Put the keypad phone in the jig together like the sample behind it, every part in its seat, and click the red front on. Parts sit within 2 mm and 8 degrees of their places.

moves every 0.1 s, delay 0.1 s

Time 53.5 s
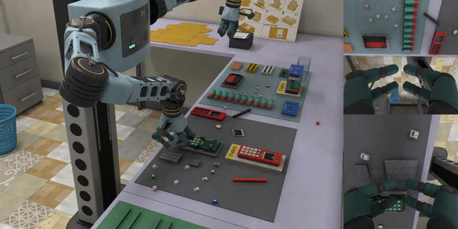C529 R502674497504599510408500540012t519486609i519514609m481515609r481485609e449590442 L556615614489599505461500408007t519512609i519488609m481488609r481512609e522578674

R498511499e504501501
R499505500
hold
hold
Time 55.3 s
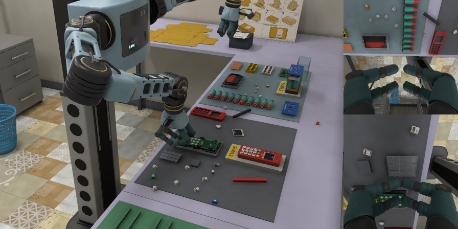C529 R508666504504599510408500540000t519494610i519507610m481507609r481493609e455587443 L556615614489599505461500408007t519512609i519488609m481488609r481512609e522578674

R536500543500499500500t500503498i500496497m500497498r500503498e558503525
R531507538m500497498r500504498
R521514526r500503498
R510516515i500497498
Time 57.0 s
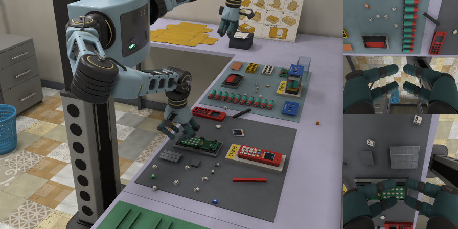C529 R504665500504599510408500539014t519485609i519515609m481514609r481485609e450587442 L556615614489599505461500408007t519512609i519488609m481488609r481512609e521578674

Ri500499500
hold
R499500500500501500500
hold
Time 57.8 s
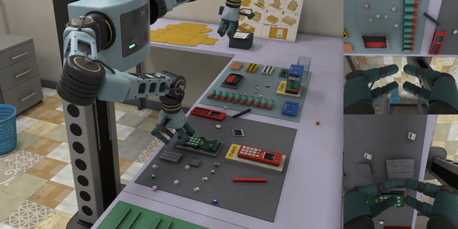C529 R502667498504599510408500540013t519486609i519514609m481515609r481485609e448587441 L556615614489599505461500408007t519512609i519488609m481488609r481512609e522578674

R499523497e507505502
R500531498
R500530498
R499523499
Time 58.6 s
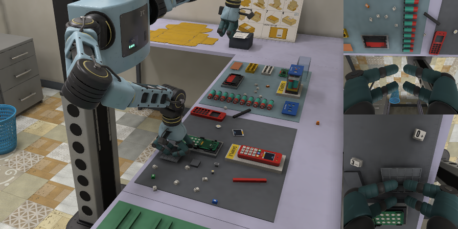C529 R502677497504600508408500539008t518488606i519512606m481515609r481485609e451590442 L556615614489599504461500408007t519512609i519488609m481488609r481512609e522578674

Rt500496505
Rt500496506i500505506
R499501500t500495506
R499492500t500494507i500506507
R499482500i500507507
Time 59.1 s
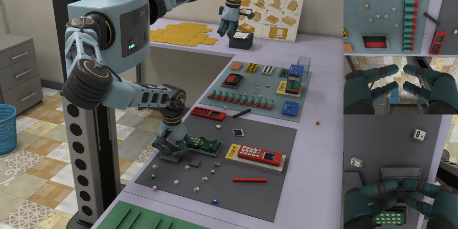C529 R502676497504600509408500539014t518485610i519515610m481515609r481485609e451590442 L556615614489599505461500408007t519512609i519488609m481488609r481512609e522578673

R499474500t501495505
R498475500t501500500i500500499
R498484500t500503497i500497497
hold
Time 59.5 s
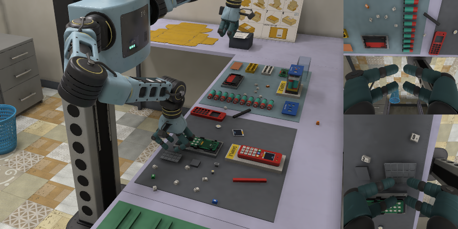C529 R502669497504599510408500539018t519483612i519517611m481515609r481485609e448588441 L556615614489599505461500408007t519512609i519488609m481488609r481512609e522578674

Rt500502497
hold
hold
R499510499
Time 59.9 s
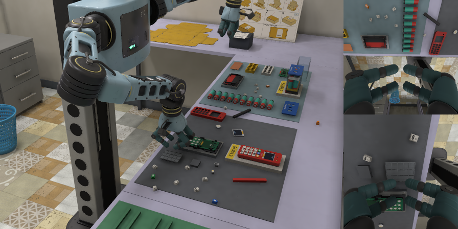C529 R502669497504599510408500539014t519485609i519515610m481515609r481485609e448588441 L556615614489599505461500408007t519512609i519488609m481488609r481512609e522578674

R499519498
R499523498
R499519499
R499511500
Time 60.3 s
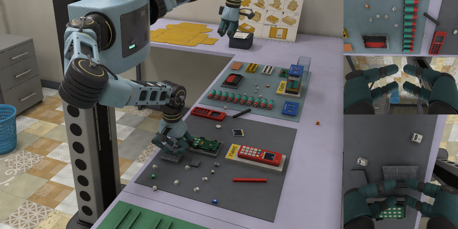C529 R502675496504599510408500539014t519485609i519515610m481515609r481485609e450590442 L556615614489599505461500408007t519512609i519488609m481488609r481512609e522578674

hold
hold
R499501500
R499501500
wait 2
Rt500500501
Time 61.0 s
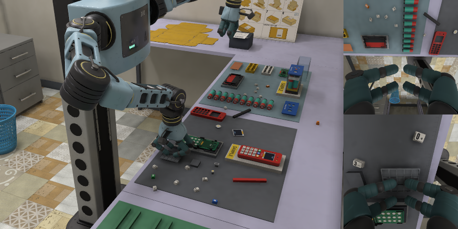C529 R502676496504599510408500539013t519485609i519514609m481515609r481485609e450591442 L556615614489599505461500408007t519512609i519488609m481488609r481512609e522578674

Rt500504501i500496501m500495500r500505500
Ri500495500
Rt500505500m500495500r500505500
Rt500505500i500495500m500495500r500505500
Rt500505500i500495500m500495500r500505500
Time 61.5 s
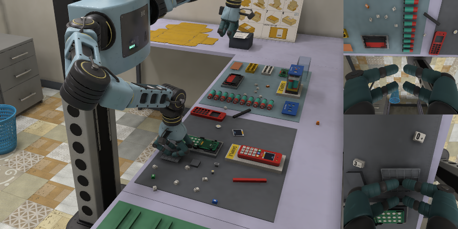C529 R502676496504599510408500539004t519490609i519510609m481509609r481490609e450591442 L556615614489599505461500408007t519512609i519488609m481488609r481512609e522578674

Rt500499500i500500501m500495500r500505500
R499502500500500500500t500501499i500498499m500499500r500500499
R499502500t500503497i500496496m500498497r500502497
Ri500496497m500498497
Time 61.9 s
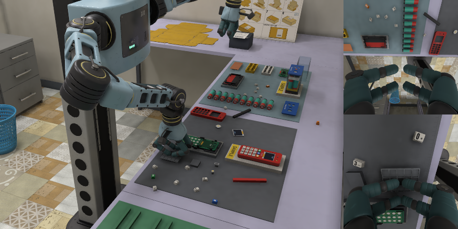C529 R502676496504599509408500539004t519490609i519510609m481506609r481493608e450591442 L556615614489599505461500408007t519512609i519488609m481488609r481512609e522578674

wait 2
R499497500
R499493500
R499485500
R501477502
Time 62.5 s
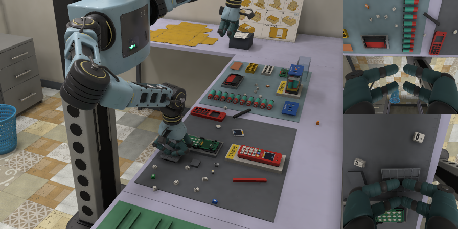C529 R502673496504599509408500539004t519491609i519510609m481506608r481493608e449590442 L556615614489599505461500408007t519512609i519488609m481488609r481512609e522578674

R507473510
R515474520e524490505
R525481532e542492511
R532490539
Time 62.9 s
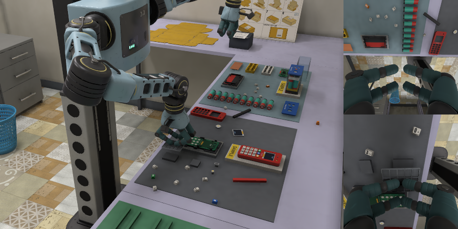C529 R508666503504599509408500539004t519491609i519510609m481506608r481493608e455587443 L556615614489599505461500408007t519512609i519488609m481488609r481512609e522578674

R533499542
R530506539
R521512529
R512516517
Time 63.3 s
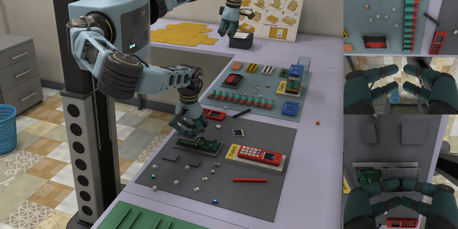C529 R517667515503600509408499539004t519491609i519510609m481506608r481493608e472589451 L556615614489599505461500408007t519512609i519488609m481488609r481512609e521578674

R504513507
hold
hold
hold
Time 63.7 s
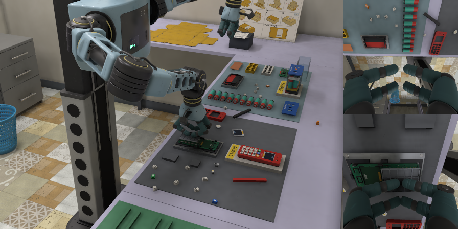C529 R518670517504599509408500539004t519491609i519510609m481506608r481493608e474591452 L556615614489599505461500408007t519512609i519488609m481488609r481512609e521578674

hold
R500503499501501502500
R500506499501501503500
R500508499
R499507500
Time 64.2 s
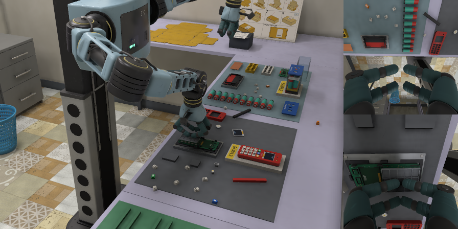C529 R519672516502599510408497540004t519491609i519510609m481506608r481493608e475592453 L556615614489599505461500408007t519512609i519488609m481488609r481512609e521578674

R499505500
R499504500
hold
hold
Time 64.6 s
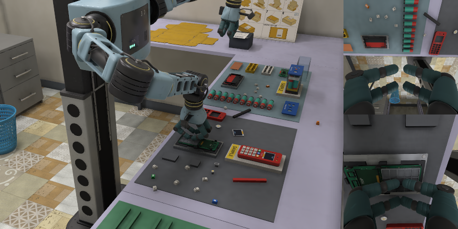C529 R519674516501599510408497540004t519491609i519510609m481506608r481493608e475593453 L556615614489599505461500408007t519512609i519488609m481488609r481512609e521578674

hold
Rt500502499i500496497
Rt500501500i500499499m500499500r500501500
Rt500499500i500501500m500501500r500499500
Rt500496500i500504500m500504500r500497500
Rt500495500i500505500m500505500r500495500
hold
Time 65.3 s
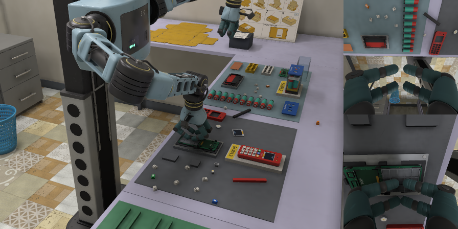C529 R519674516501599510408497540009t519488609i519513609m481509608r481491608e475593453 L556615614489599505461500408007t519512609i519488609m481488609r481512609e521578674

Rt500497500
hold
R499498499t500498500
R499490499
R501481496501500500500t500500501i500499500m500501500r500499500
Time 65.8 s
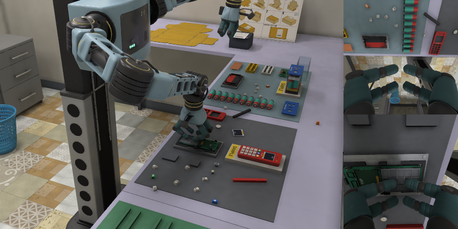C529 R519673516501599510408497540014t519485609i519515609m481511608r481488608e475592453 L556615614489599505461500408007t519512609i519488609m481488609r481512609e521578674

R508474485502500499500t500501500m500503500r500498500
R517473472504500498500r500498501
R527480456506500496500m500502501
R533489446508500495500e479494488
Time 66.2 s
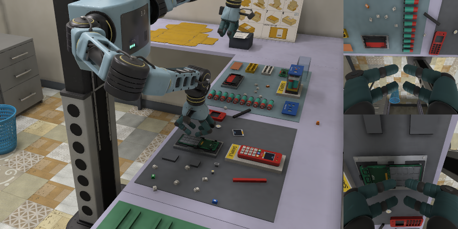C529 R524665509503599514408497540013t519485609i519515609m481514608r481486609e470589449 L556615614489599504461500408007t519512609i519488609m481488609r481512609e521578674

R536496442509500494500
R534499445508500494500
R526504457507500494500
R518508470505500495500
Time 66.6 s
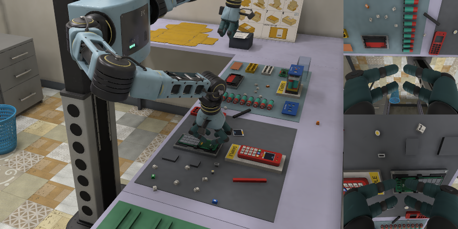C529 R534664493508597523408498539013t519485609i519514609m481514609r481486609e464589446 L556615614489599505461500408007t519512609i519488609m481488609r481512609e521578674

R509508484503500497500
hold
hold
hold
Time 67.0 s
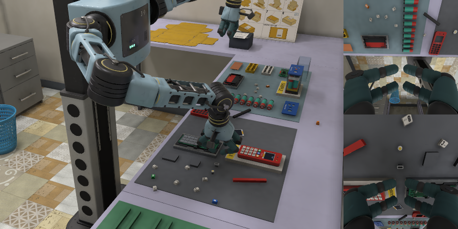C529 R538666487511596527408500539013t519485609i519514609m481514609r481486609e463590446 L556615614489599505461500408007t519512609i519488609m481488609r481512609e521578674

hold
R498512497500501500500
R497523494
R496527495
R497521497500501499500
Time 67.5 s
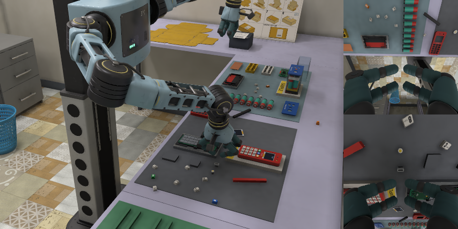C529 R538672486511596527408499540013t519485609i519514609m481514609r481486609e463593447 L556615614489599505461500408007t519512609i519488609m481488609r481512609e521578674

R498512499
hold
hold
hold
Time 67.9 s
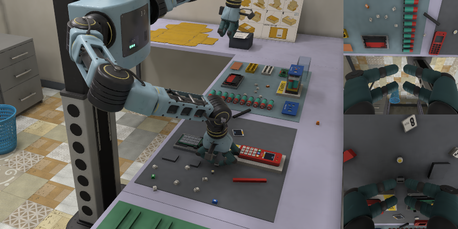C529 R537675485512596527409500541013t519485609i519514609m481514609r481486609e463594447 L556615614489599505461500408007t519512609i519488609m481488609r481512609e521578674

Rt500505500i500495500m500495500r500505500
hold
Ri500495500m500495500
Rt500505500i500495500m500495500r500505500
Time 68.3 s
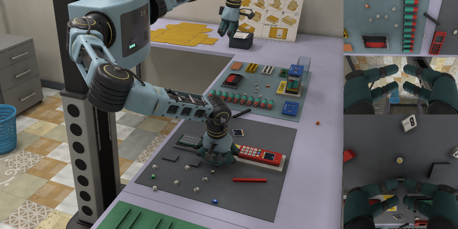C529 R537675485512596527409500541004t519490609i519510609m481510609r481490609e463594447 L556615614489599505461500408007t519512609i519488609m481488609r481512609e521578674

Rt500503500i500501500m500495500r500505500
Rt500499500m500495500r500505500
Rt500501499i500497498m500499499r500501499
Rt500501499i500495498m500499498
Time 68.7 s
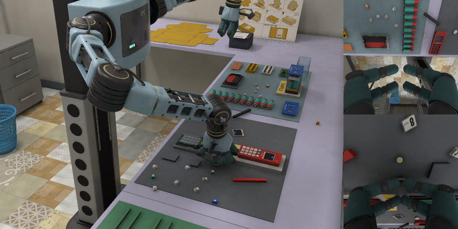C529 R537675485512596527409500541004t519490609i519511609m481507610r481493610e463594447 L556615614489599505461500408007t519512609i519488609m481488609r481512609e521578674

Rt500503499m500498498r500501498
Rm500498498
hold
hold
R499491501
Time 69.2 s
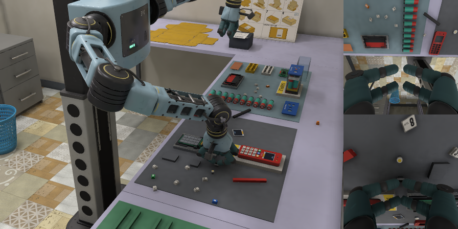C529 R537675485512596526409500541004t519490610i519510610m481506609r481493609e463594447 L556615614489599505461500408007t519512609i519488609m481488609r481512609e521578674

R500482502500502500500
R502474507501512500500e498487497
R503473513501524500500
R505479521500541500500
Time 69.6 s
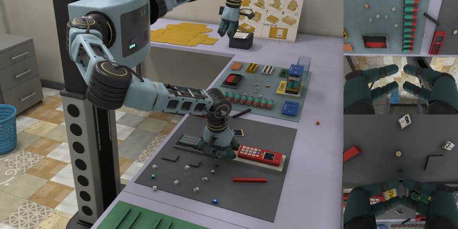C529 R538668487515596525414500551004t519491610i519511610m481506609r481493609e462591446 L556615614489599505461500408007t519512609i519488609m481488609r481512609e521578674

R506486528500553500500
R506493533500561500500
R506497534501564500500
R504503531501565500500e530506517
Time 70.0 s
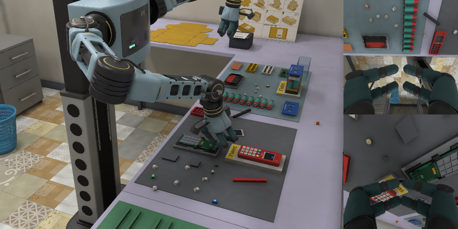C529 R541665498527596508471500596004t519491610i519511610m481506609r481493609e467590448 L556615614489599505461500408007t519512609i519488609m481488609r481512609e521578674

R502507527501564499500e532509520
R500512517501556499500
R498513508501545499500
R498510501500528499500
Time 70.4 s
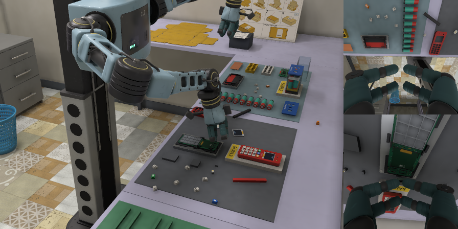C529 R541668503528596492528500596004t519491610i519511610m481506609r481493609e476593454 L556615614489599505461500408007t519512609i519488609m481488609r481512609e522578674

R498505499500515500500
hold
Rt500502499i500495497
hold
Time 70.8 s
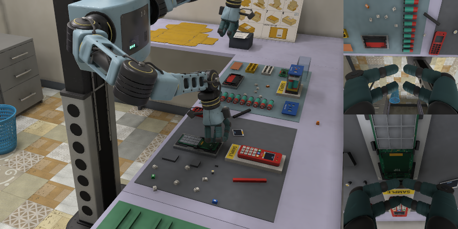C529 R541669503527596489540500592004t519491610i519511610m481506609r481493609e477595455 L556615614489599505461500408007t519512609i519488609m481488609r481512609e521578674

hold
R499502499
R498505498
R498506498500499500500
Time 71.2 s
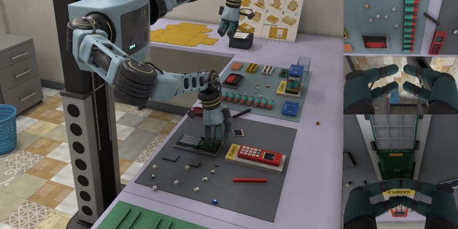C529 R541670503527596489540500592004t519490610i519510610m481506609r481493609e477595455 L556615614489599505461500408007t519512609i519488609m481488609r481512609e521578674

R498506499
R499505500
R499504500
R499503500
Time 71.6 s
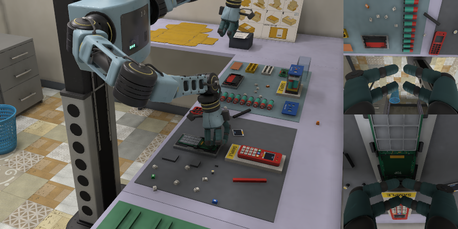C529 R541672503527596489539500592004t519490610i519510610m481506609r481493609e477596455 L556615614489599505461500408007t519512609i519488609m481488609r481512609e521578674

hold
hold
hold
R500499499
R500498499
